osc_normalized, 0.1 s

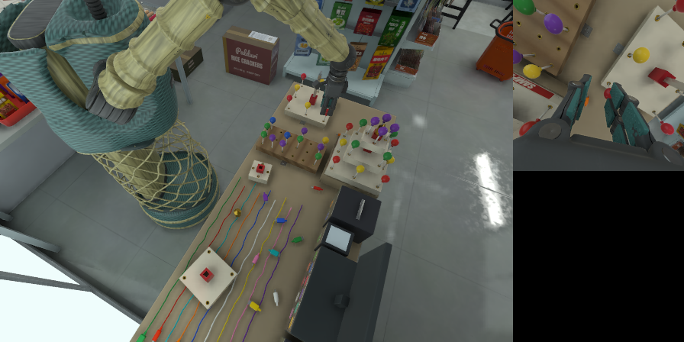R 835 -125 964, 3 -2 -100, 27 96 -2, 35. Base. Camera 456 -845 1704, 6 51 -86, 100 -9 2

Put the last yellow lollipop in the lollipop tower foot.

[-0.025, -0.037, 0.003, 0.001, -0.002, 0.103, 0.38, 0.000, 0.000, 0.000]
